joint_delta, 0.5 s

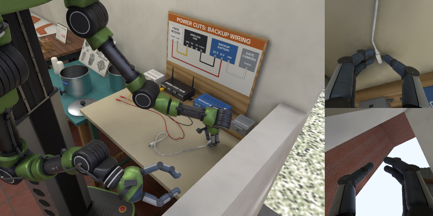R joints 1 -19 141 -16 -57 -52, 531 -202 324, 93 35 -8, -26 81 53, 22, tips 0 -20 146, 12 19 147, -12 19 147. L joints 0 31 55 -40 -107 -58, 614 303 19, 4 11 -99, -58 82 7, 20, tips 0 19 145, 12 -18 146, -12 -18 147. Torso joints 695. Base. Camera 593 -575 865, -20 77 -61, 96 27 2

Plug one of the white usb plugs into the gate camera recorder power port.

R500501500500499500499t500500500i500499500m500499500 L501527449533471580503t500499500i500494501m500500500 B500500500
